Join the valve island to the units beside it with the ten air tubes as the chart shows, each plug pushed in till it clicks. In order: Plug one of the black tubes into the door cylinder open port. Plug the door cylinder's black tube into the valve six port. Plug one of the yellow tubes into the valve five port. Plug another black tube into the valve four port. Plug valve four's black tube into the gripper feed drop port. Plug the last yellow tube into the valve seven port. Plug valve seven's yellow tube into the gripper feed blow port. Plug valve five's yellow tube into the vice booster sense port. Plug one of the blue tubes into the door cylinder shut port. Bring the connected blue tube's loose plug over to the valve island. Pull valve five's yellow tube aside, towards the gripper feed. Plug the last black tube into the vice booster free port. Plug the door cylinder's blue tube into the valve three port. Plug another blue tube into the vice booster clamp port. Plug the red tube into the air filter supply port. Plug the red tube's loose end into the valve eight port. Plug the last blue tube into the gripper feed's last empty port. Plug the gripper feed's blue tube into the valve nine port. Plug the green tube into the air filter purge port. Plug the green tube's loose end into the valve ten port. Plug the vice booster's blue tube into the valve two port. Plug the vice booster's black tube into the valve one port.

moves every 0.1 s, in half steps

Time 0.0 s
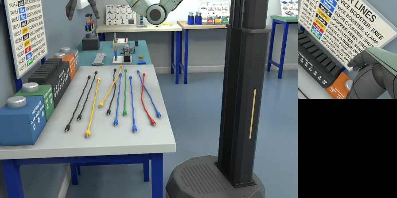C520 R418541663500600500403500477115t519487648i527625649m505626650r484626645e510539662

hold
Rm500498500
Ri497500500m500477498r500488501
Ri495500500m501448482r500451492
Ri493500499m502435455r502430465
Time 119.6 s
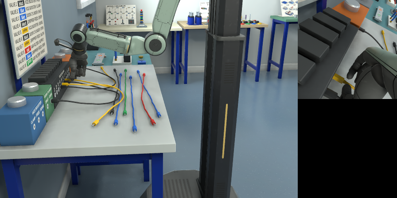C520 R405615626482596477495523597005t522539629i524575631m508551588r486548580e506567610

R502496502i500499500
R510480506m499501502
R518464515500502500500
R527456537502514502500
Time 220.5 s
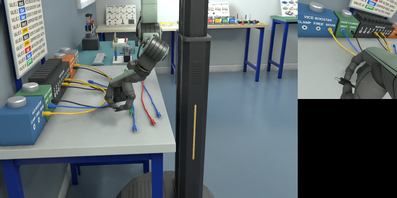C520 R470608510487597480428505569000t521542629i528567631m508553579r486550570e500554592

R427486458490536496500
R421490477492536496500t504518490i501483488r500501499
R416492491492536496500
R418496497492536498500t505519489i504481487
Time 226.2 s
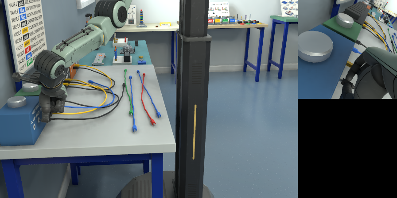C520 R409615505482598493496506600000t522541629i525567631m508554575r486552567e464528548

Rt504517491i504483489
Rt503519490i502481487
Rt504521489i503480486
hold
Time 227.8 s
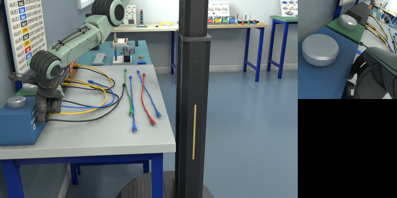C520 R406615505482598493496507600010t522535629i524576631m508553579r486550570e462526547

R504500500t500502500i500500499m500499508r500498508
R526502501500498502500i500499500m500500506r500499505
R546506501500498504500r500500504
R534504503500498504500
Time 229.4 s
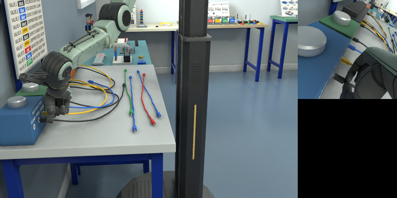C520 R412616505480598492495507600000t522544630i525566632m508553589r486549580e468532551

Rt500504497i501495497
Rm500500498r500500498
R498500502m500500497r500500497
R488496500
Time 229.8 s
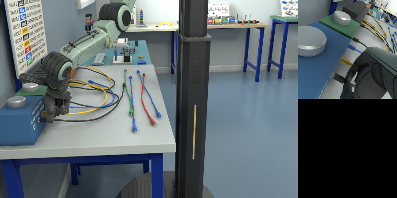C520 R412616505480598492495507600000t522545629i525565631m508553588r486549578e468532551

R476492497r500500498
R470492493m500500499
R466490491
R470490493
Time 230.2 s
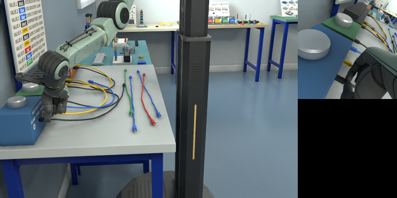C520 R410615505480598493495506600000t522546628i525566631m508553586r486549576e466529549

R468488495
R468490503
R466494509
R468500505t501502499i502493496
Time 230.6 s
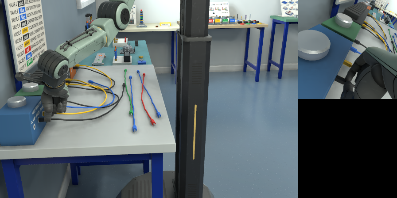C520 R410615505481598493495506600000t522546628i524566632m508553586r486549576e466530550

R474504501t501503499m500500499r500500499
R490504498t501505498i501493496
R504504498m500500498
R506502496t501506498i501492496r500501499
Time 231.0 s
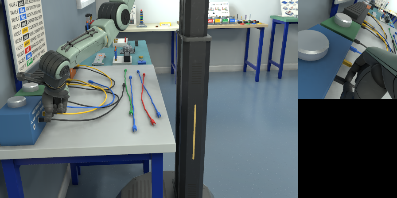C520 R410615505479597492495507600000t522545628i525565631m508553585r487549575e467531551

hold
R504500500t501508496i502492495r500501499
R504500500i502491495m500500499r500500499
Rt501509495m500500498r500500498
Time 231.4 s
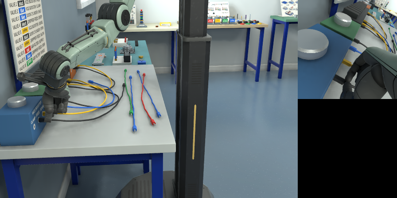C520 R411615505479598492495507600000t523545629i525564631m509553584r486550574e467531551

Ri502491494
Rt501506497i501495496m500500501r500500501
Rt500499499i499503498m499499505r500499504
Rt499494500i498508499m499500507r500499506
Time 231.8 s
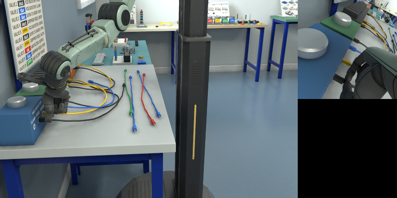C520 R411615505480598492495507600000t523545628i526565631m508553584r487549575e468531551

R500500500t499493501i498510500r500499505
R498500502
Rt500498500i499503500m500500501
hold
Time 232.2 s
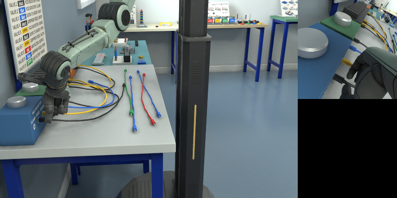C520 R411615505480598492495507600006t522539629i524575630m508553589r487548579e468531551

R502496500
R510478504
R518462511498500502500
R519464525494500504500
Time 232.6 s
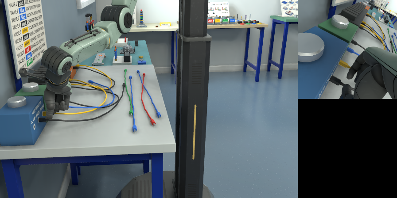C520 R413611506479597492495508600006t522539629i524574630m508553589r487548579e470535555

R517474539492502506500
R515480544492502506500
R513482546492502506500t500498500i500501500
R510488562490504508500t500497500i500503500
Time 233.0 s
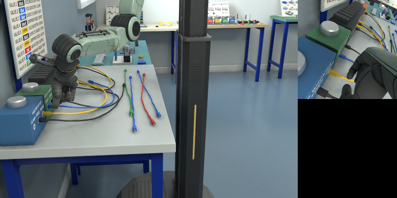C520 R416605515475596485495514599006t522538628i524575630m508553589r487548579e477544568

R509494578488506510500t500497500
R509498592490508510500
R509500602492510508500
R507502604496512506500
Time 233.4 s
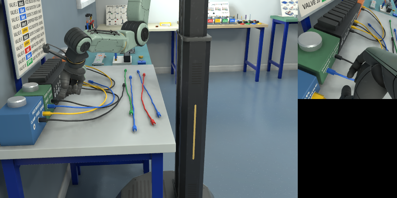C520 R418604533468592479500522597010t522536628i524577630m508553589r487548579e486553588

R507502604500514506500
R507502604500514506500
R507502602502516504500
R507500602504518502500
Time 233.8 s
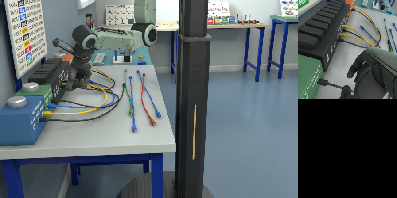C520 R419604556463591481509524597010t522536628i524577630m508553589r487548579e494556603

R507500604504518502500
R507502602506518500500
R507502600508518498500
R507500600508520498500
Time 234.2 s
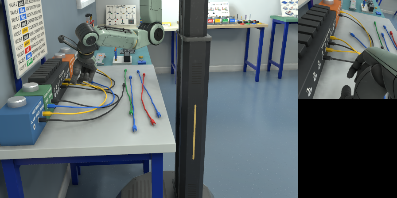C520 R420604579462592489522521595010t522536628i524577630m508553589r487548579e503556612

R507500602508520498500
R505500602510520496500
R505500602510522494500
R505502600510522494500
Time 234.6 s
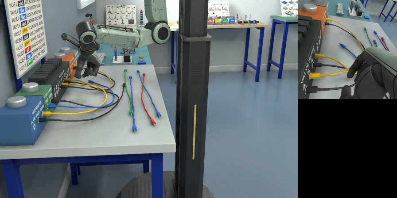C520 R422604602464593499537515592010t522536628i524577630m508553589r487548579e509555615

R505500600510524492500
R505500602508524490500
R503502602508526488500
R503506602508526488500
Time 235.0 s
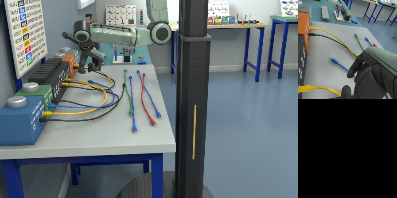C520 R423605622470595508551508586010t522536628i524577630m508553589r487548579e510555612

R503510602506526488500
R503520594504524490500
R501532580504520494500
R502542560504514498500
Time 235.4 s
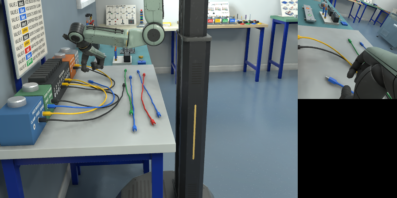C520 R425609646481597515567502574010t522536628i524577630m508553589r487548579e504556609

R501546536504508500500
R501536516
R500518504
hold
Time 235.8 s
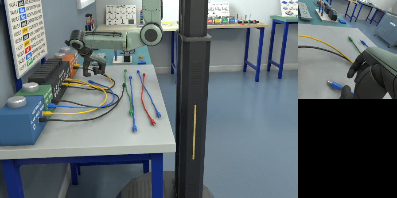C520 R425617651481597518570500572010t522536628i524577630m508553589r487548579e503556609

hold
hold
hold
R492518508500498500500
R487536516500496500500
